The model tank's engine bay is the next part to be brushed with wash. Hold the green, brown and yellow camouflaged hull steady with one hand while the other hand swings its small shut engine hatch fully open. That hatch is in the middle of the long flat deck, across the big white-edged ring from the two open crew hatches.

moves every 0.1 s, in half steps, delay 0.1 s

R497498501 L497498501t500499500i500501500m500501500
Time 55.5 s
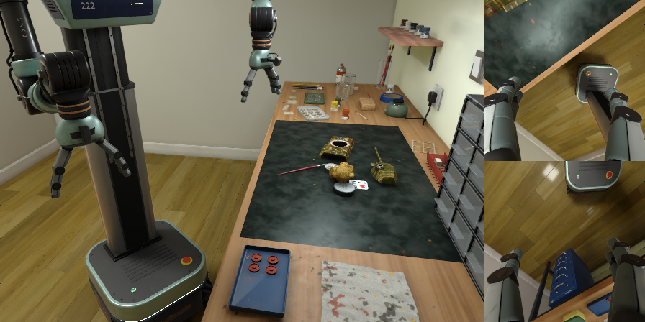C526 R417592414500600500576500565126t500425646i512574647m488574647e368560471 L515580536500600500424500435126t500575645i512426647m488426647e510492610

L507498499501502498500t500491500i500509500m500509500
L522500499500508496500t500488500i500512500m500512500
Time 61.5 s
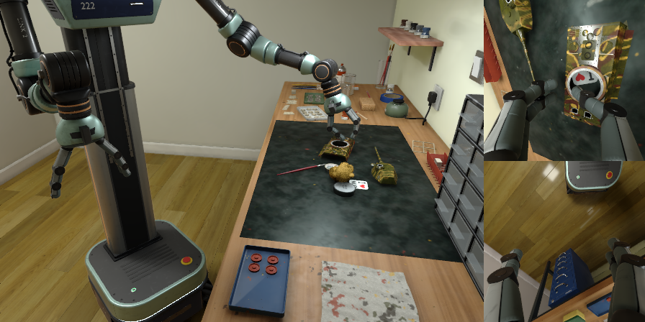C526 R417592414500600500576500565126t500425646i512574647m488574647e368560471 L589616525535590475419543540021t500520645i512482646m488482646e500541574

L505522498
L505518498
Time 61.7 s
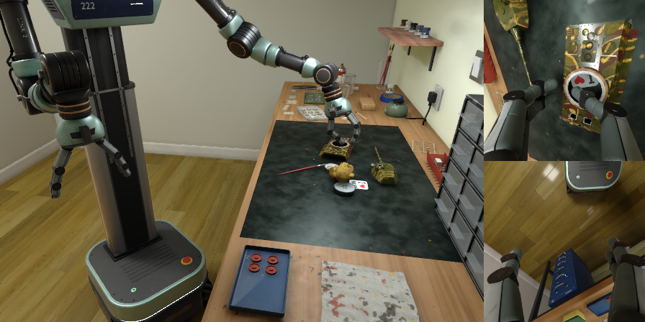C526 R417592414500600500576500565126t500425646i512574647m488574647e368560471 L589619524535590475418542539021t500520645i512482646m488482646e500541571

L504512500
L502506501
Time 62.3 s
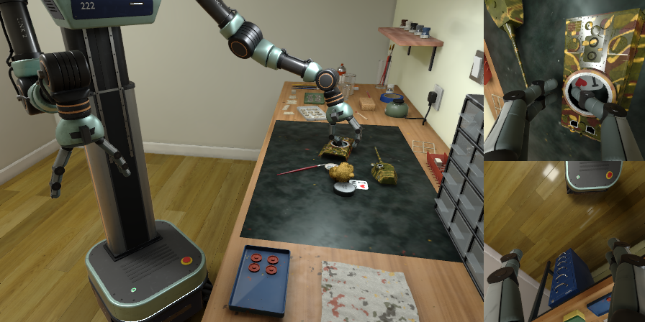C526 R417592414500600500576500565126t500425646i512574647m488574647e368560471 L591622524535590475418542540020t500519645i512482646m488482646e502541567

Lt500501501
hold
Lt500498501i500503501m500503501
L500502500t500496500i500504500m500504500
L500506500t500496500i500505500m500505500
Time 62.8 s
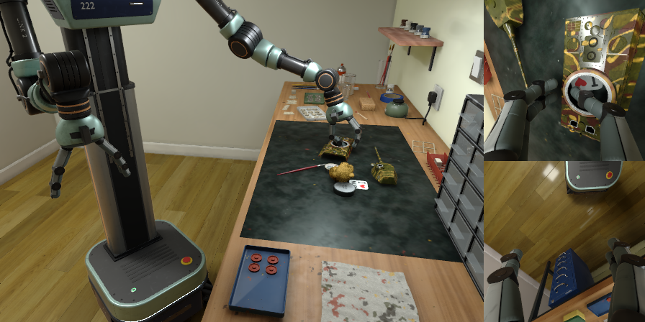C526 R417592414500600500576500565126t500425646i512574647m488574647e368560471 L591623524535590475418542540018t500517645i512483647m488483647e502541567

L500506500t500496500i500505500m500505500
Lt500497501i500505500m500505500
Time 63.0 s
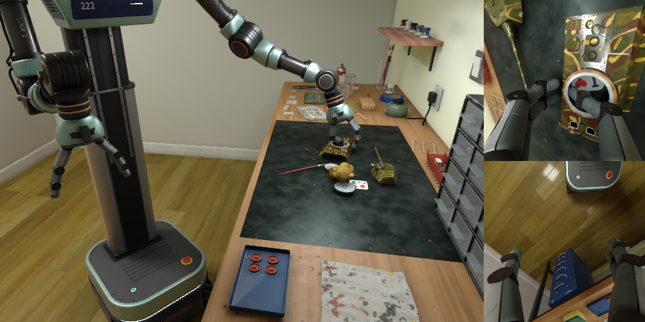C526 R417592414500600500576500565126t500425646i512574647m488574647e368560471 L591623524535590475418542539011t500513645i512485647m488485647e502541566

L498502499t500497501i500505500m500505500
Lt500497501i500505500m500505500
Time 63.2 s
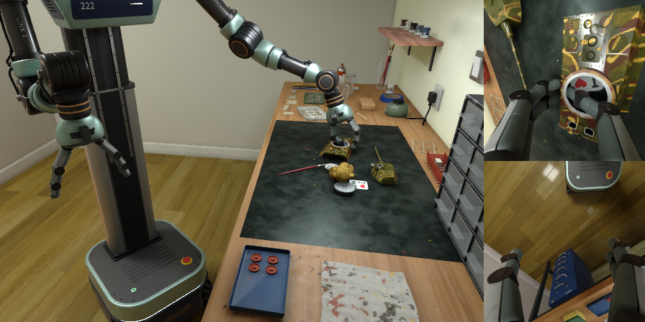C526 R417592414500600500576500565126t500425646i512574647m488574647e368560471 L591624524535590475418542540006t500511645i512488647m488488647e502541565

Lt500499500i500502499m500502499
Lt500494497i500507497m500507497
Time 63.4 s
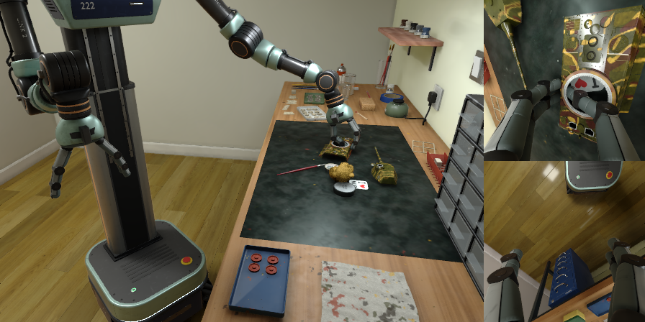C526 R417592414500600500576500565126t500425646i512574647m488574647e368560471 L591624524535590475419542539003t500510645i512489647m488489647e502541565

L497502501t500488494i500511495m500511495
Lt500487493i500512495m500512495
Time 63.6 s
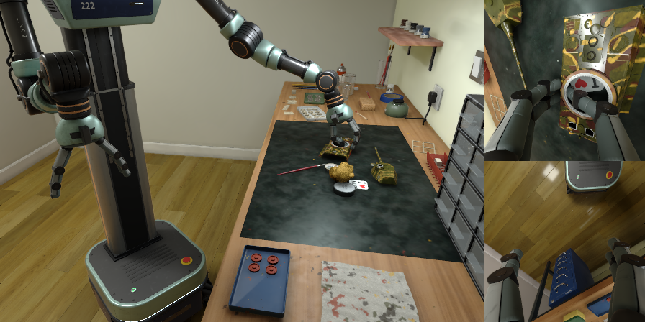C526 R417592414500600500576500565126t500425646i512574647m488574647e368560471 L591624524535590475419543539002t500509645i512490647m488490647e502541565

L497498503t500487494i500512495m500512495
L497494503t500488494i500512495m500512495
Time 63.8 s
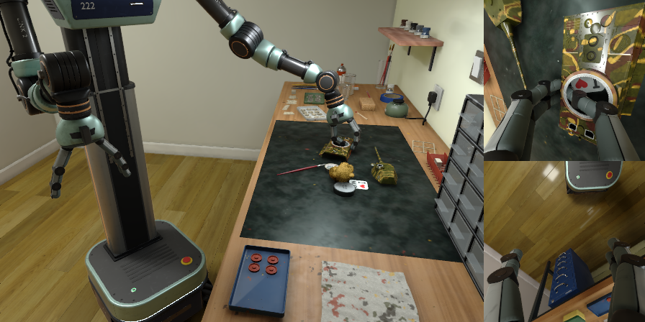C526 R417592414500600500576500565126t500425646i512574647m488574647e368560471 L591624523535590475419543539000t500507644i512490646m488490646e502541565

L497488503
L497480501
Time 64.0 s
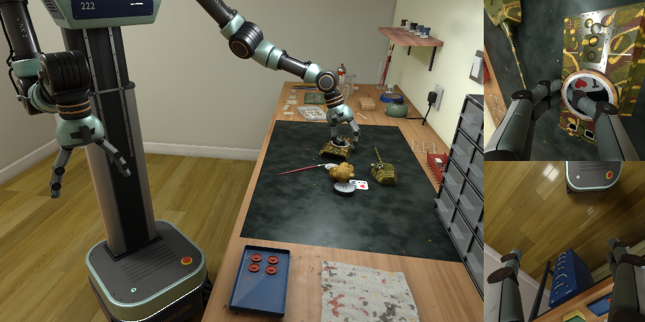C526 R417592414500600500576500565126t500425646i512574647m488574647e368560471 L591624524535590475418542539000t500508644i512491646m488491646e502541566

L498476499
L498478499
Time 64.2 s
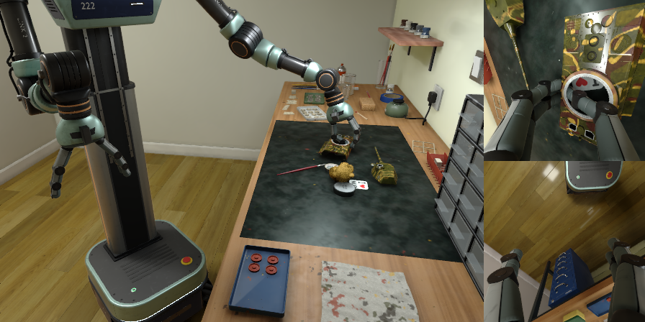C526 R417592414500600500576500565126t500425646i512574647m488574647e368560471 L591622524535590475418542540000t500508644i512491646m488491646e502541567

L497480501
hold
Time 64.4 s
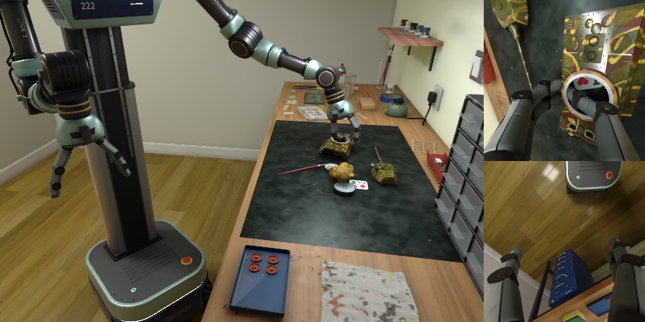C526 R417592414500600500576500565126t500425646i512574647m488574647e368560471 L591620524535590475418542540000t500508644i512491646m488491646e502541568

hold
hold
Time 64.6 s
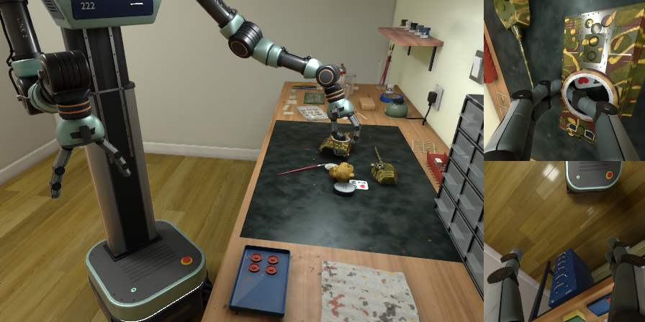C526 R417592414500600500576500565126t500425646i512574647m488574647e368560471 L591619524535590475418542540000t500508644i512491646m488491646e502541569

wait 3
R509496499502502496500 L493482491
R522492499502502494500 L486468481
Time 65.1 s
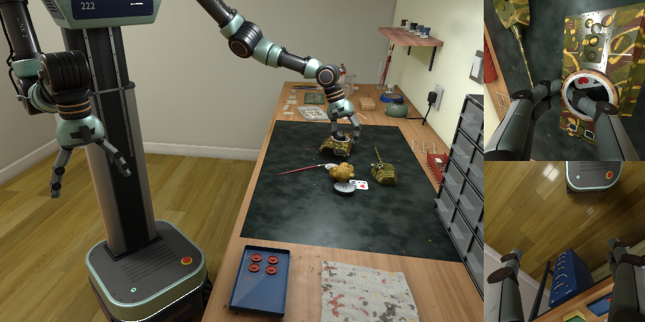C526 R417592414500600500576500565126t500425646i512574647m488574647e368560471 L591619524535590475418542539000t500508644i512491646m488491646e502541569

R534488497506504492500 L479454472
R540486497507506490500 L474446463
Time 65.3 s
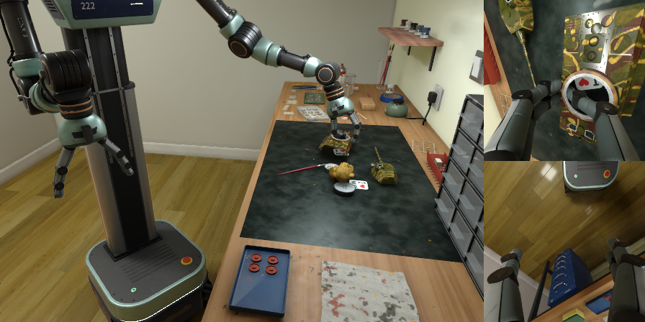C526 R419592414502600501577498564126t500425646i512574647m488574647e369560470 L590616522535590475418542539000t500508644i512491646m488491646e501541570

R549484497508506486500 L466434451502498501500
R555482497510508482500 L459428439
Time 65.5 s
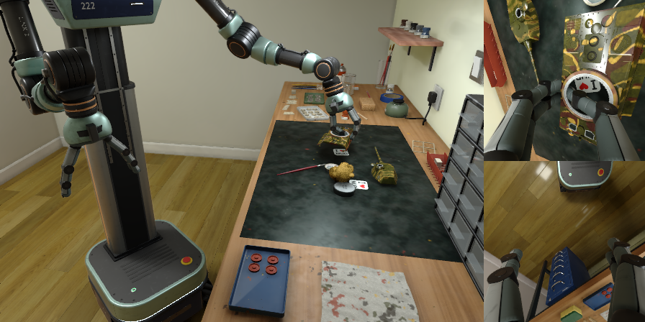C526 R424591413505600503578494563126t500425646i512574647m488574647e372559468 L588611518535590475419542539000t500508644i512491646m488491646e500542572

R560480497511510479500 L452428428
R562478498512510477500 L450432422499498502500
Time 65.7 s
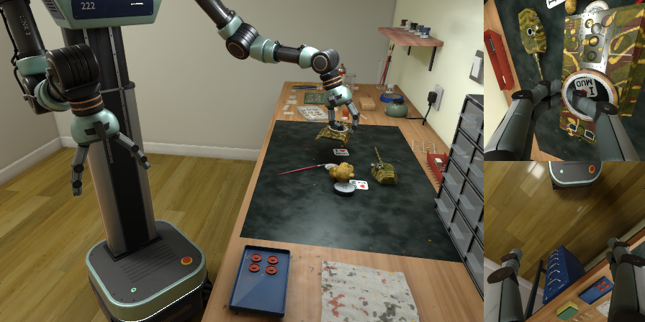C526 R430589413511599506579487560126t500425646i512574647m488574647e375558466 L584604512535591476418542539000t500508644i512491646m488491646e499543572

R564476497515510476500 L446438416
R566474498516512472500 L445448414
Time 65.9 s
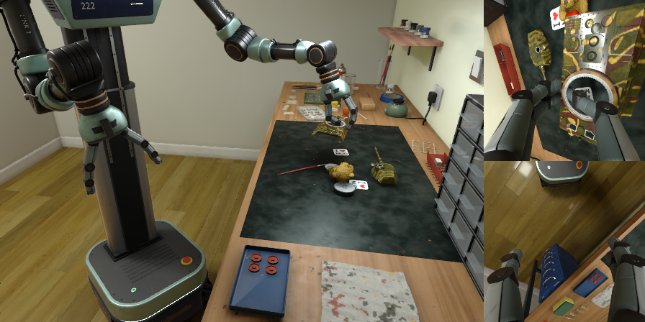C526 R437587413520598510580478556126t500425646i512574647m488574647e377557464 L579597504535591476418542539000t500508644i512491646m488491646e497544569

R569472497517514470500 L442456410501498503500
R571470497518514468500 L441464408
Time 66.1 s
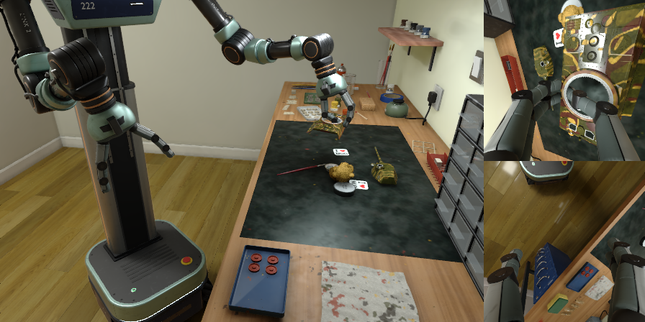C526 R445584413529595515579467551126t500425646i512574647m488574647e379556461 L573591495534591476417541538000t500508644i512491646m488491646e495546563

R572470498518516468500 L440472405
R570470499518516468500 L438480404502498501500
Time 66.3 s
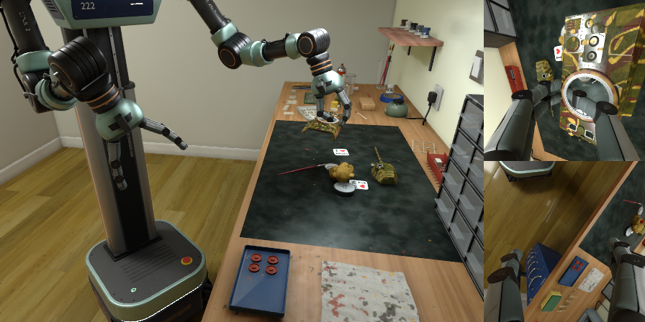C526 R453581413540590519578456545126t500425646i512574647m488574647e380555459 L567588485534591477417540538000t500508644i512491646m488491646e492548554

R572468500519514467500 L437486402
R572468500519514467500 L437492402499498502500
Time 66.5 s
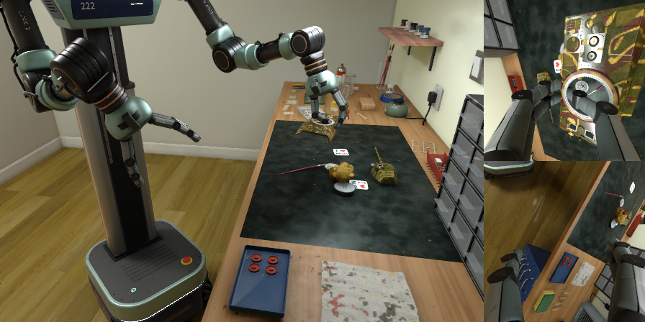C526 R461578412551583522575445537126t500425646i512574647m488574647e382554457 L561586475534591478416540537000t500508644i512491646m488491646e488550545

R574468501518516467500 L437498404499498502500
R575470502518516468500 L438502404501498503500
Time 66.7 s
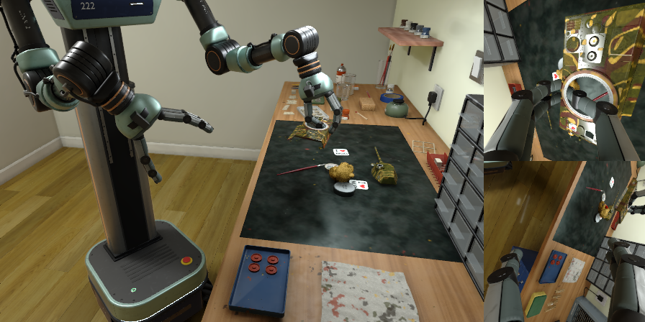C526 R469575412561575525569434529126t500425646i512574647m488574647e383553456 L555585464533592478416539537000t500508644i512491646m488491646e483549535

R576470504518514468500 L438506404
R576470504517514470500 L440508405500498500500
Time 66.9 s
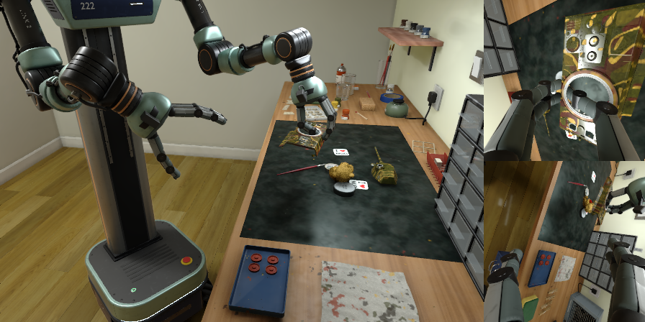C526 R477571412571566526562425520126t500425646i512574647m488574647e385552456 L548586454533592479415538536000t500508644i512491646m488491646e478548526

R578472505516514472500 L441510410500498500500
R576474504513512475500 L447510419
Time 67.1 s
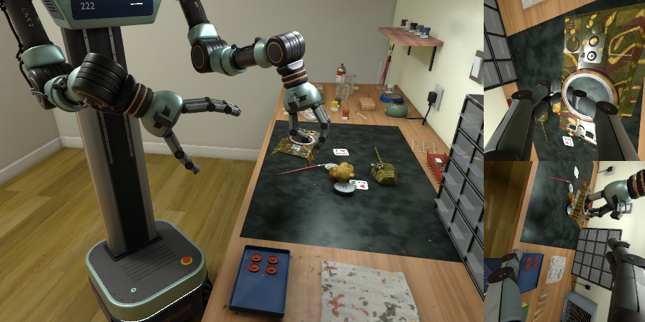C526 R486568413579556526555417512126t500425646i512574647m488574647e388551456 L542587444532592479415538536000t500508644i512491646m488491646e474545518

R573478507511510479500 L455510433499500502500
R570482508510510481500 L462508445
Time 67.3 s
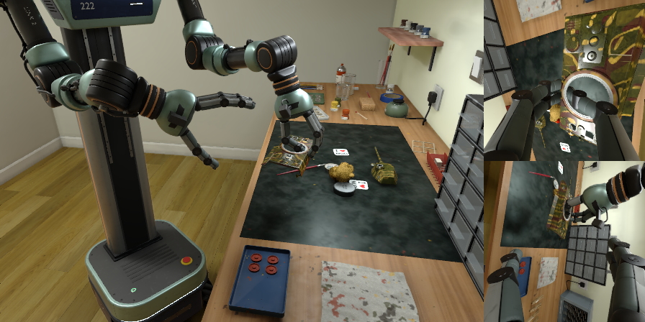C526 R494565413585547525547412506126t500425646i512574647m488574647e392549456 L537588435533592480415538536000t500508644i512491646m488491646e471541511

R563488509507506488500 L473506462
R555494508503504493500 L483502478
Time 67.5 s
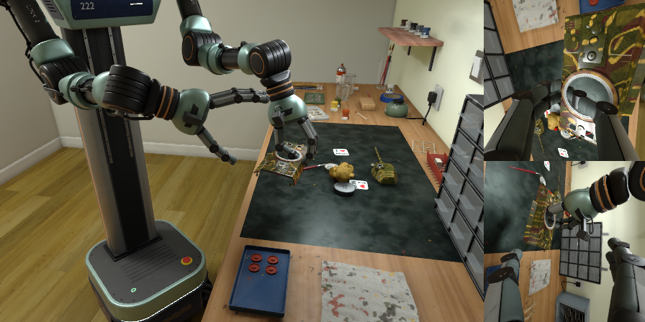C526 R502563413588540524541409500126t500425646i512574647m488574647e395547457 L532589428532593480414537536000t500508644i512491646m488491646e470538507

R548498510 L489500489
R538502507 L495498496
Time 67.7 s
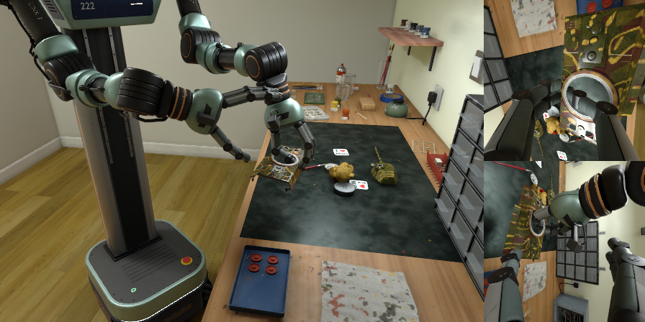C526 R509563414590537524539408498126t500425646i512574647m488574647e399545456 L531590425532593480414537536000t500508644i512491646m488491646e469537505

R526502506 L496498498
R514504504 L496498498500498500500
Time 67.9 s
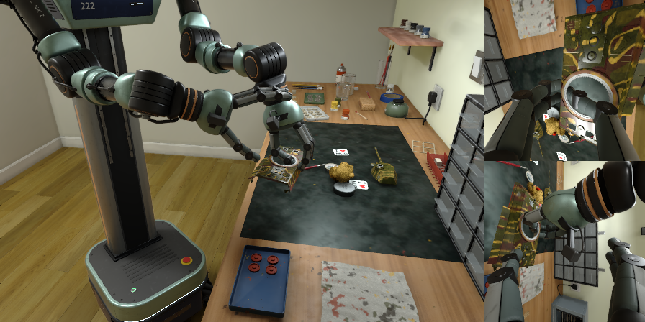C526 R513563415590536523538407498126t500425646i512574647m488574647e402543456 L530590425532592479414537535000t500508644i512491646m488491646e469536505

R506502502
R503500503
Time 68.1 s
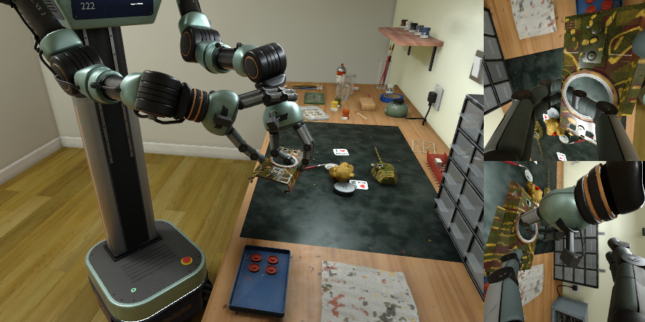C526 R515564415590537523538408498126t500425646i512574647m488574647e403542455 L530590424532593480414537535000t500508644i512491646m488491646e469536505

R503500503
hold
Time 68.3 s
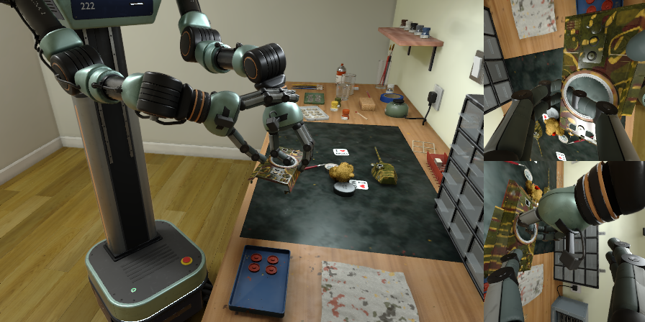C526 R516564415590537523538408498126t500425646i512574647m488574647e404541455 L530590424532593480414537535000t500508644i512491646m488491646e469536504

hold
hold
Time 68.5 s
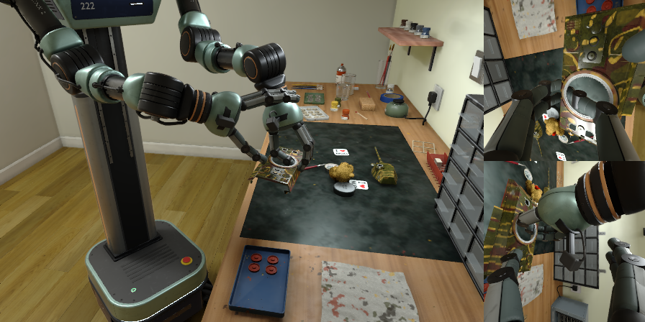C526 R516565415590537523538408498126t500425646i512574647m488574647e404541455 L530590424532593480414537535000t500508644i512491646m488491646e469536504

hold
L498498504
R496496505
R496494505
hold
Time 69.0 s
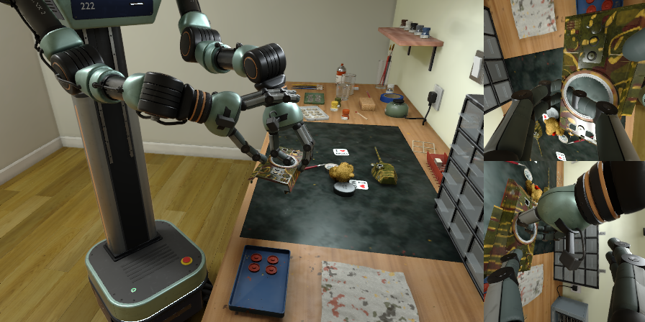C526 R516564415590537523538408498126t500425646i512574647m488574647e404541455 L530590424532593480414537535000t500508644i512491646m488491646e469536505

hold
L499498502
